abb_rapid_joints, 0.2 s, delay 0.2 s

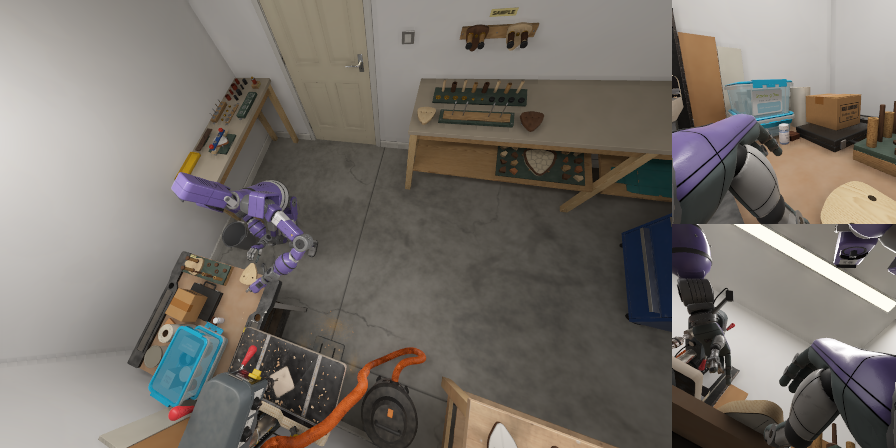R joints 16 10 -52 73 32 81 -39, 347 6 11, 99 14 0, 0 0 100, 49, tips 15 15 124, 21 79 125, 4 79 125, -13 79 122. L joints 86 66 -87 107 128 -3 -24, 515 130 99, 11 -65 -75, -89 28 -37, 56, tips 15 2 125, 15 -95 125, 6 -43 75, -10 -40 66. Torso joints 418. Base. Camera 472 1034 1553, -31 -30 -90, -29 93 -21
T_ROB_R: MoveAbsJ [15.7,9.8,-51.8,73.1,32.1,81.2,-38.8], vmax, fine, tool0;
T_ROB_R: g_MoveTo 49.3;
T_ROB_R: Set_thumb [14.8,14.8,124.2];
T_ROB_R: Set_index [20.7,79.1,124.9];
T_ROB_R: Set_middle [3.9,79.2,125.2];
T_ROB_R: Set_ring [-12.6,79.5,121.8];
T_ROB_L: MoveAbsJ [85.8,65.6,-87.4,107.0,127.6,-3.3,-23.5], vmax, fine, tool0;
T_ROB_L: g_MoveTo 56.0;
T_ROB_L: Set_thumb [15.1,1.8,124.6];
T_ROB_L: Set_index [14.5,-95.2,125.1];
T_ROB_L: Set_middle [6.2,-43.3,74.8];
T_ROB_L: Set_ring [-9.6,-40.2,66.2];
Set_torso [418.1];
Set_base [0.0,0.0,0.0];

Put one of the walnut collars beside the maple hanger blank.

T_ROB_R: MoveAbsJ [14.8,10.3,-52.1,74.0,32.0,81.5,-39.2], vmax, fine, tool0;
T_ROB_R: g_MoveTo 49.9;
T_ROB_R: Set_thumb [14.9,14.5,124.2];
T_ROB_R: Set_index [20.6,79.3,124.9];
T_ROB_R: Set_middle [3.9,79.5,125.0];
T_ROB_R: Set_ring [-12.5,79.4,121.7];
T_ROB_L: g_MoveTo 55.8;
T_ROB_L: Set_thumb [15.3,1.7,124.6];
T_ROB_L: Set_index [14.5,-95.4,125.1];
T_ROB_L: Set_middle [6.2,-43.3,75.0];
T_ROB_L: Set_ring [-9.5,-40.1,66.2];
Set_base [0.0,0.1,0.0];
